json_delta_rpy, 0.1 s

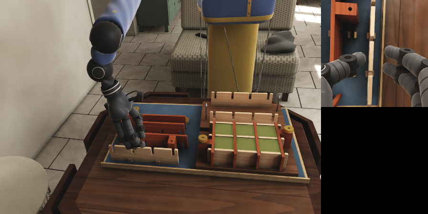R 1068 -377 872, 8 34 -94, 100 -6 6, 28, tips 0 -26 176, 15 25 178, -15 25 178. Camera 1770 -150 1493, -81 -17 -57, -14 99 -8

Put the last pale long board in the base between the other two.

{"arm": {"position": {"x": -0.6, "y": 0.5, "z": -4.5}}}
